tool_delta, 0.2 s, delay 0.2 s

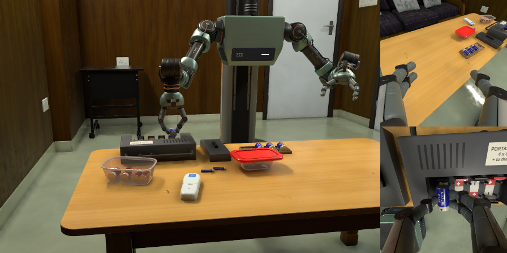R -69 330 1266, 0 100 -1, -99 0 -17, 18, tips 0 -18 145, 12 17 146, -12 17 146. L 618 217 1406, -44 56 -70, -85 0 53, 106, tips 0 62 145, 12 -61 147, -12 -61 147. Base. Camera 420, 0 24 97, 100 0 0

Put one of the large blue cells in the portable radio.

R499501510500500500486t500523490i500481492m500481492 L500500500500500500501t500500500i500501499m500500500 B500500500
